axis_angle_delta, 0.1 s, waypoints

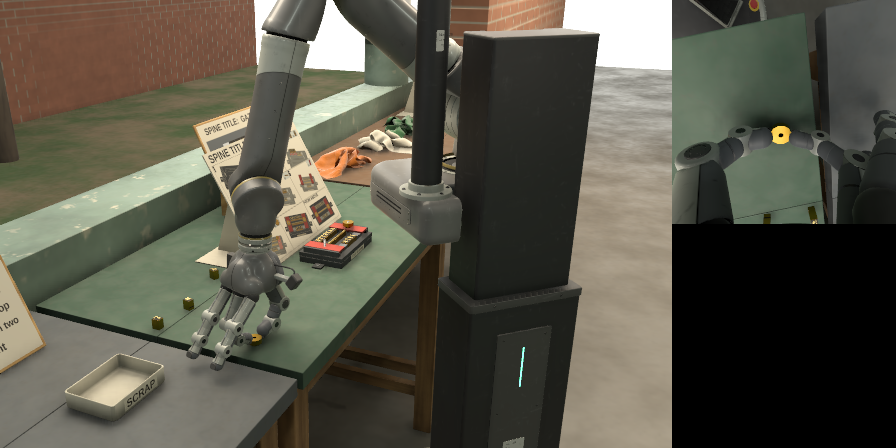R 40 445 814, -4 7 -100, -54 84 8, 19, tips 0 -26 158, 30 117 163, 0 16 160, -30 117 164. Base. Camera -1080 676 1462, 88 -31 -35, -33 -94 0

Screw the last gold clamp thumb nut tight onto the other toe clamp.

position: 0.0 0.0 -0.1; rotation: -0.22 0.49 -0.84 0.7; gripper: 0.5; thumb: 0.0 0.4 -0.1; index: 0.0 -0.5 0.4; middle: 0.0 -0.5 -0.2; ring: 0.0 -0.3 0.2
base: 0.0 0.0 0.0
